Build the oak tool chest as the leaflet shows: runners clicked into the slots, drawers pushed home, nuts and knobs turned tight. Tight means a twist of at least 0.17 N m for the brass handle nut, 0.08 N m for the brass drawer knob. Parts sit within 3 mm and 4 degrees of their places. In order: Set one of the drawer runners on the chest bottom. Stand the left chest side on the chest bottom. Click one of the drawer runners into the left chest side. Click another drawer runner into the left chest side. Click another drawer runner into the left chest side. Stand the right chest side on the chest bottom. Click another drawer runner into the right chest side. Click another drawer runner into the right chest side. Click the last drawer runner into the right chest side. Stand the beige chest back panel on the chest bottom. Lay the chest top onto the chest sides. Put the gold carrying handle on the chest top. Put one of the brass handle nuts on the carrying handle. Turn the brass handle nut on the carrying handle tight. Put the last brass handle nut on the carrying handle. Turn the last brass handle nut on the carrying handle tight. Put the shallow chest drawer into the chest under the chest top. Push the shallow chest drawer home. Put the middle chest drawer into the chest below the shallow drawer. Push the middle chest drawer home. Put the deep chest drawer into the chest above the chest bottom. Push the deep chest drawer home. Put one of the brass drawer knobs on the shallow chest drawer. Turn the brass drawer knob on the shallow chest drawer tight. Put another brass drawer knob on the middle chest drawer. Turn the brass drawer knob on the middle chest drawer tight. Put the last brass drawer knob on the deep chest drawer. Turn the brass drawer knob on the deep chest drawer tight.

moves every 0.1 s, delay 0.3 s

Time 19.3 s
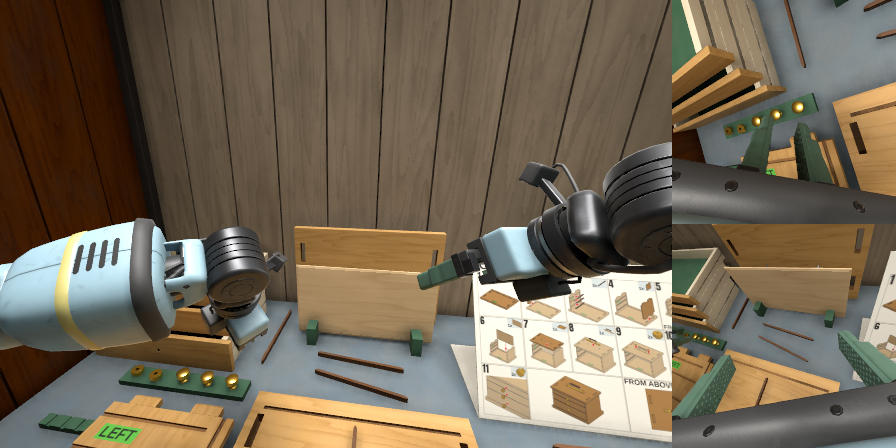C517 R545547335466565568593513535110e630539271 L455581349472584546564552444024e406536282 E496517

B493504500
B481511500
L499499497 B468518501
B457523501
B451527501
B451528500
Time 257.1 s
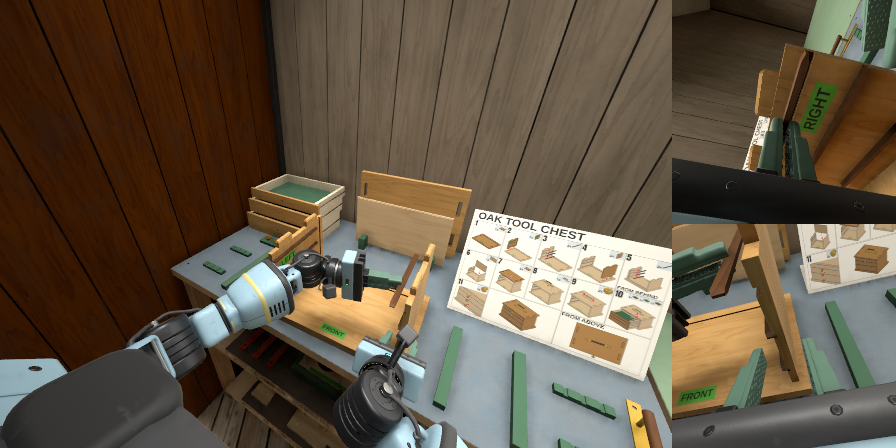C529 R535620340542543580588500453040e564616243 L538601363597500477500600500005e430601320 E531529

hold
R503505505501500500500 L502501500
R506510510501500501492 L504503500500499501500
R509512514500500502500 L505504500500499502500
R510511516500499502488 L505503500501499502500
R508509514 L505503499
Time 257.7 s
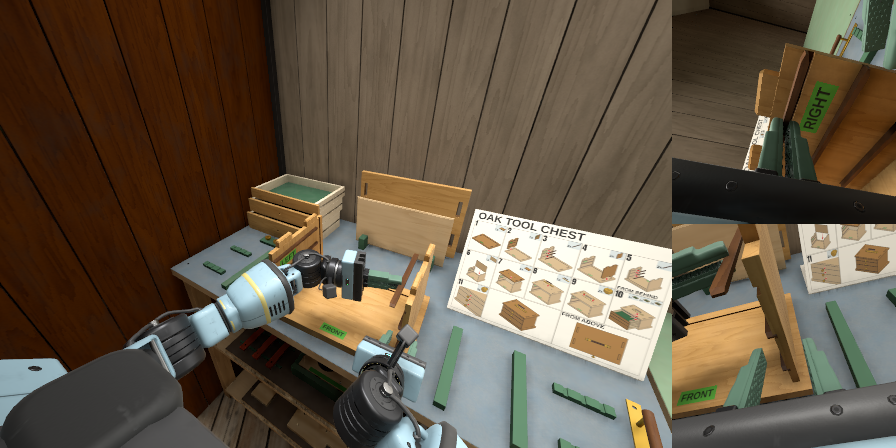C529 R536620341542542580588501453040e564616243 L538601364597500477500600500005e431601321 E531529

R506506510e503495504 L505503499500500501500
R503503505e502496504 L503501500500500501500
hold
hold
hold
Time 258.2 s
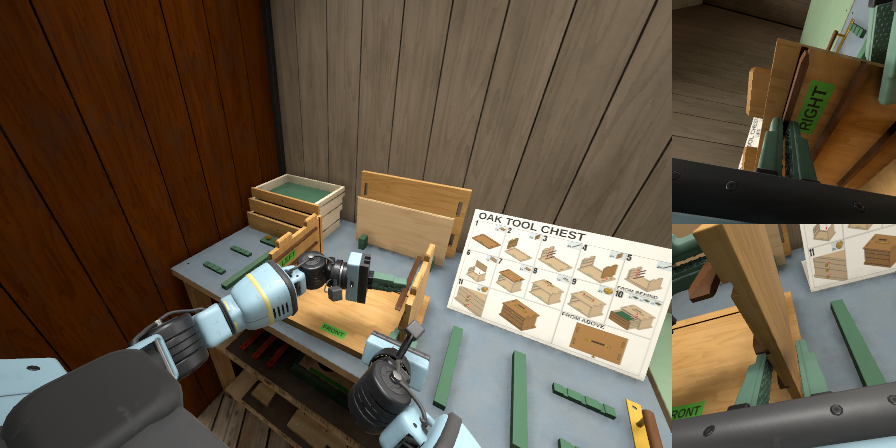C529 R540626348541543580588503453026e565615245 L540603363598503479497600501005e432601321 E531529

L500500500
hold
R500500500500500500474
hold
hold
hold
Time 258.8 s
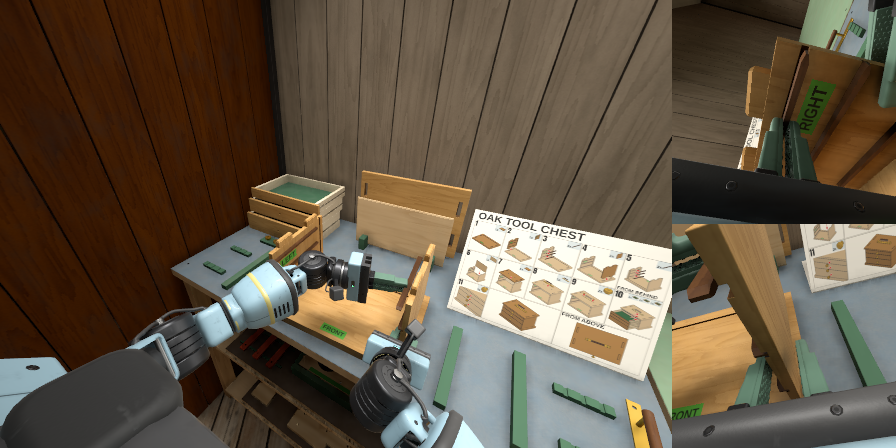C529 R541626348541543580588503454026e566614245 L541603363598504479497600501005e432601321 E531529

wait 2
L501500499
L502499496
L503499495501501500500
L503500496
L504500497
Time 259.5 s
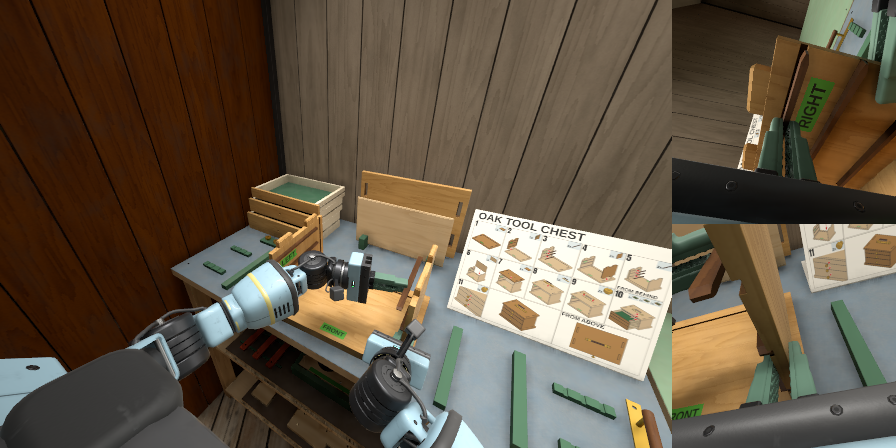C529 R541626348541543580588503453012e566614245 L541603363598503479497600501005e432601321 E531529

L505500497
L504500498
L503500498
L503500499
hold
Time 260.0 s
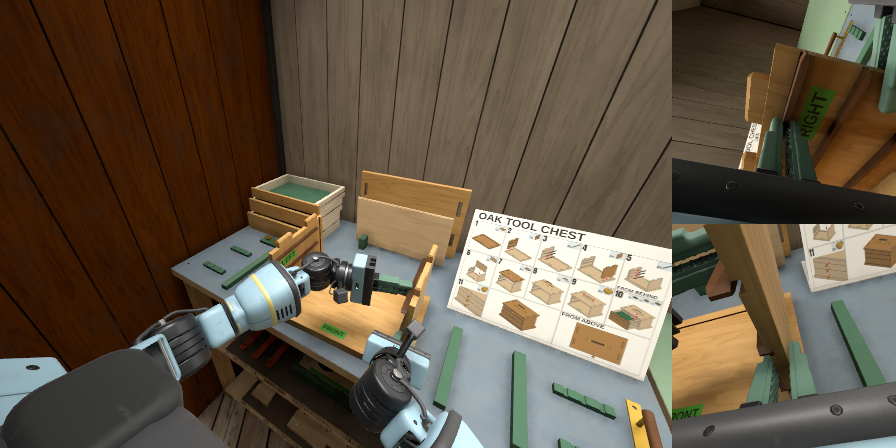C529 R541626348541543580588503453012e566614245 L543603361597504478497600502005e433601321 E531529

L502500502
L502500503
L503500502
L503500502
L503500502
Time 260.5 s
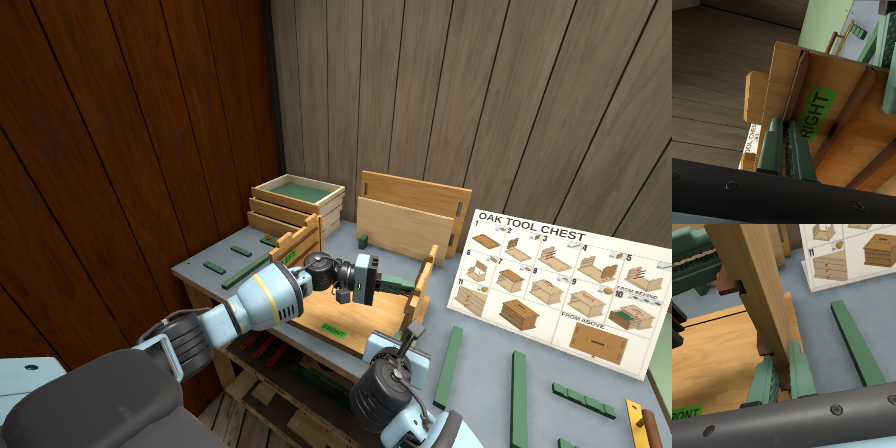C529 R541626348541543580588503453012e566614245 L544603361597504478497600502005e434601321 E531529

R499500501 L504500501
R498500501 L505500500
R497500502 L506500500
R496500502 L507500499
R501501501500500500500 L501501501500500500500
R500500500 L501500502
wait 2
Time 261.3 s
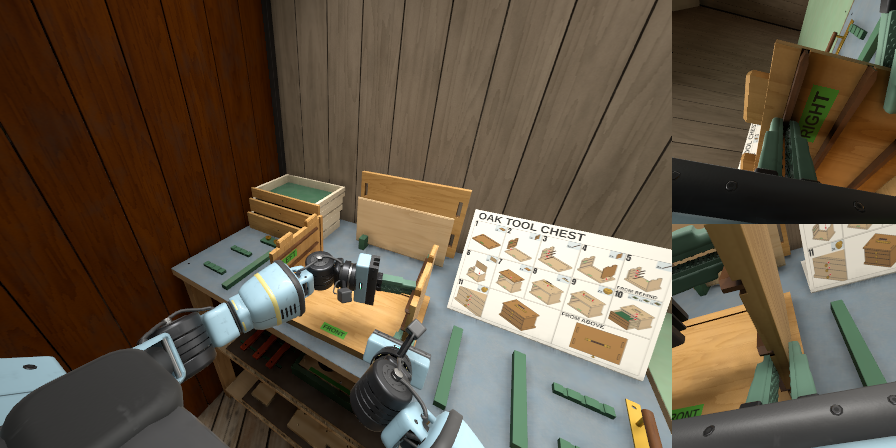C529 R541626349541543580588503453012e566614245 L545603362597504478496600502005e435601322 E531529

hold
hold
L501500503500499500515
R500500500500499499500 L500500503
L499500503
L499500501
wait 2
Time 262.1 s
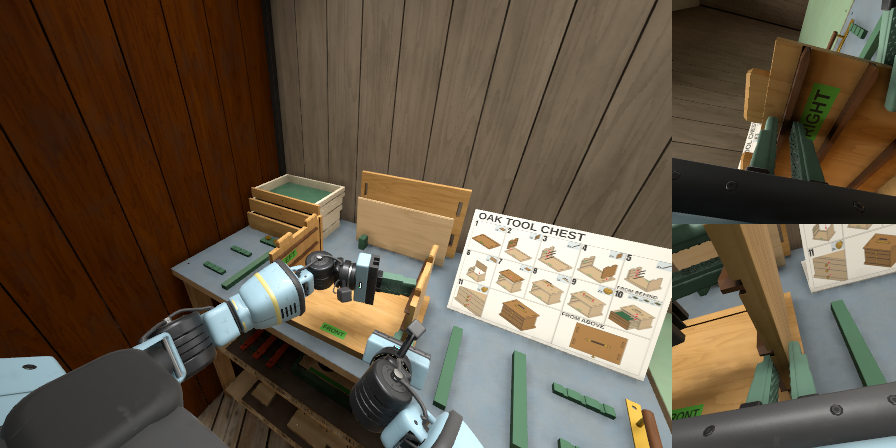C529 R541626348541543580588503453012e566614245 L545603362597504478496600502020e435601322 E531529

hold
hold
R500500500500499499524 L488500504
L475498507499498499500
L467495500498493497500
R498499498500500500500 L465492489497489495500
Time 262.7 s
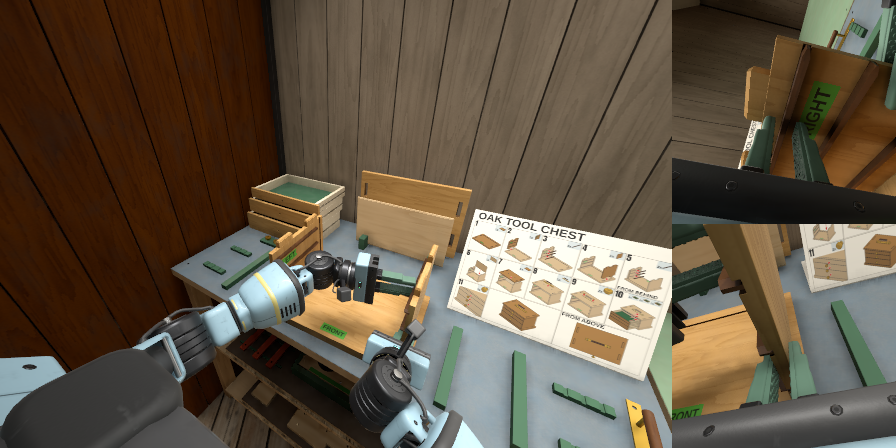C529 R541626348541543580588503453014e566614245 L544603362597504478496600502020e435601322 E531529

R494494489 L469489474496487495500
R490488479 L476487463496488495500
R490481469497500502500 L481487458497489495500
R494477463494501505495e504506492 L483488458497490495500
R509474466493500506500 L484489465497491495500
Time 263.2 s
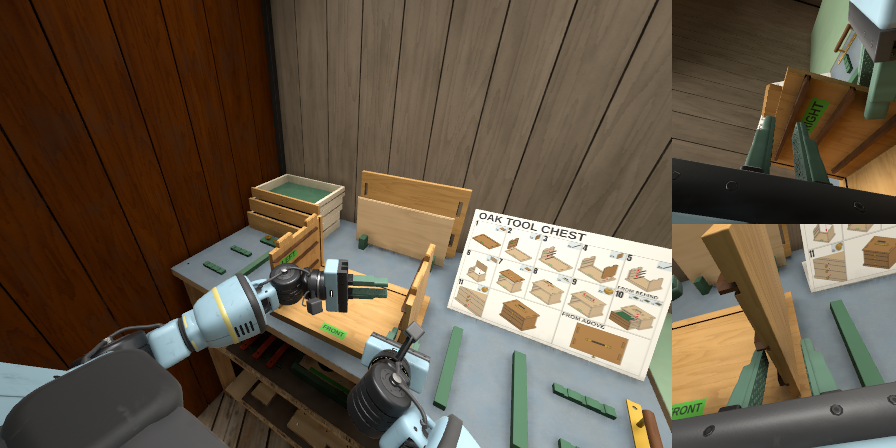C529 R539624345541543581589502454036e566615244 L528599356600497495503600497020e415603313 E531529

R525474472492499506497 L487492476498493496500
R537476477492499505500 L494495488499496498500
R542480479493499504500e528496492 L499499496
R544483480494499503500e530496490
R545484480494499503497e530496488
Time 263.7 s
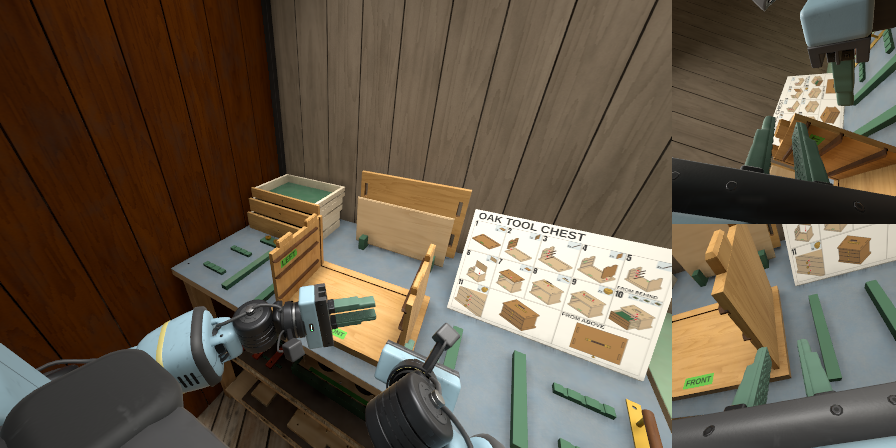C529 R544611328535555575589505454030e571618239 L519594338599490512511599494020e397603298 E531529

R545487479495499503500e529496486
R545488479495498502500
R546490478495498502500
R546491478495498502500
R545493477495498502500
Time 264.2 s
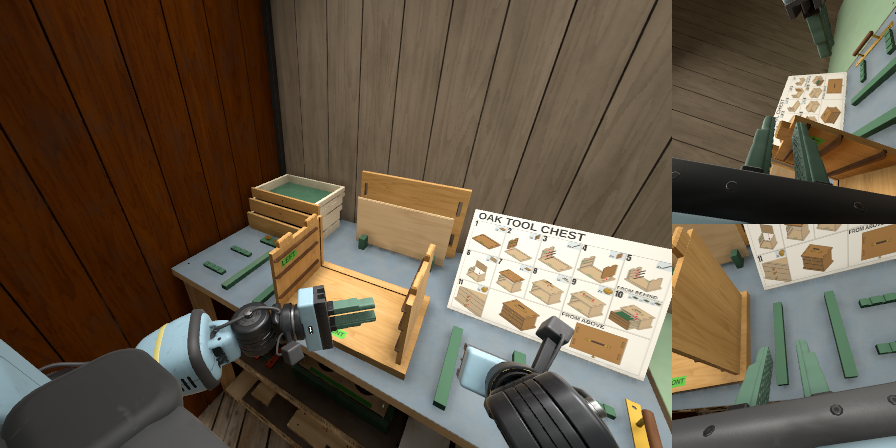C529 R568603317530565570590506456027e586616233 L519594338599490512511599494020e396604297 E531529

R544493476496498501497
R544494475496498501500
R544496475496498501500e526491472
R544496475496497501500
R544497474495497502500
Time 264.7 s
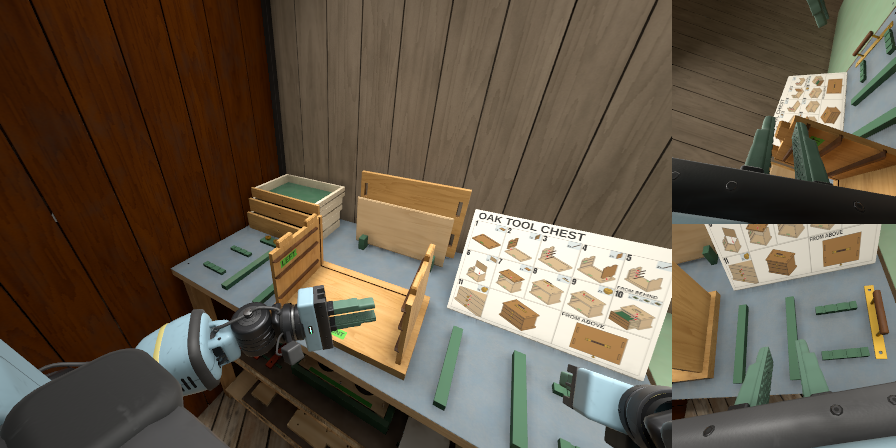C529 R592598304525572565592505460024e601614222 L519594338599489512511599494020e396604297 E531529

R544498473495497502500 L500499500
R543498473496497501500
R542499473496497501500e520483465
R543499472495497501500e522477461
R543499471495496501500
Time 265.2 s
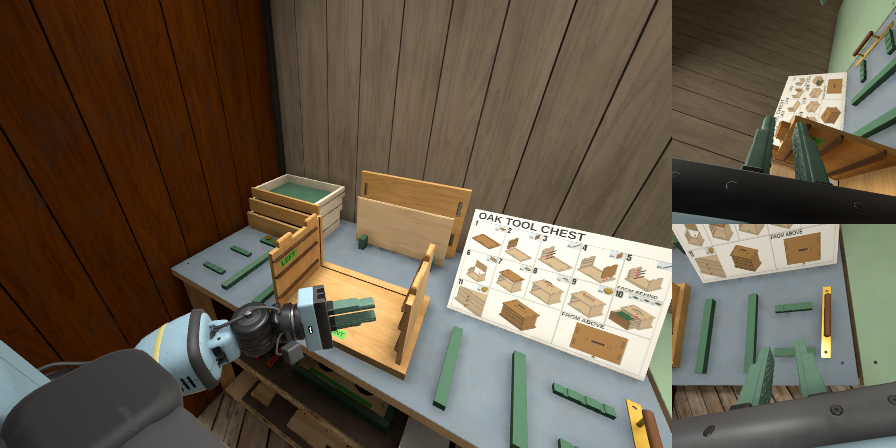C529 R616596290518578560594505465024e614608205 L519594338599489512511599494020e396603297 E531529

R542499471495496501500
R542501471495496501500
R542500471495496500500
R541499470494495501500
R540498470494494501500
